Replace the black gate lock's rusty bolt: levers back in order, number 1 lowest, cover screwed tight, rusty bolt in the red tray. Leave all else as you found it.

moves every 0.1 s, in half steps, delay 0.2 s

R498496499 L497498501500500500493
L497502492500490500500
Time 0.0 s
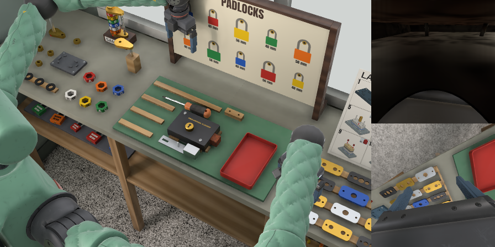C549 R562808444500600500430500572110e511731329 L479794591500600500570500428110e355757612

L500510478500472500486
L503520461500452500500
L504528449500434500487
L506532441500424500500e528502493
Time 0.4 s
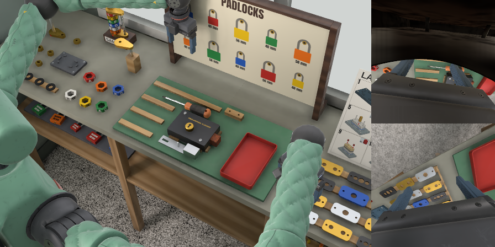C549 R562808444500600500430500572110e511731329 L479796588500600500579500439090e356757612

L506534436501418498487e528496491
L504534436501418498500e530502492
L506534436498418499487e533504491
R496496500 L505536438498418499500e536504490
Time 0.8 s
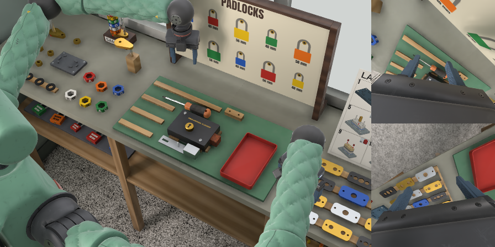C549 R562808444500600500430500572110e511731329 L481804575500600501600500492064e359756611

L505536438500418500487e536500489
L505534438500418500500e536498489
L507532439498420499494e539502488
L505526447499432497500e535500488
